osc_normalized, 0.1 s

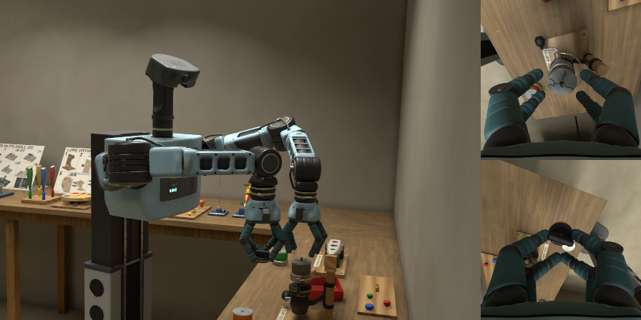R 481 -198 245, 1 1 -100, -85 -52 -1, 25, tips 18 -21 130, 19 21 131, -19 6 126, -19 -6 126. L 500 30 205, -1 1 -100, 100 0 -1, 50, tips 19 34 131, 19 -32 131, -19 -32 131, -19 32 131. Base. Camera 998 -1328 614, -45 88 -12, 89 46 3

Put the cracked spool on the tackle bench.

[-0.002, -0.004, -0.002, 0.000, 0.000, 0.000, 0.82, 0.000, 0.000, 0.000, 0.000, 0.000, 0.000, 0.000, 0.000, 0.000, 0.000, 0.000, 0.000, 0.001, -0.001, -0.054, 0.000, 0.000, 0.000, -0.04, 0.000, 0.000, 0.000, 0.000, 0.000, 0.000, 0.000, 0.000, 0.000, 0.000, 0.000, 0.000, 0.000, 0.000, 0.000]
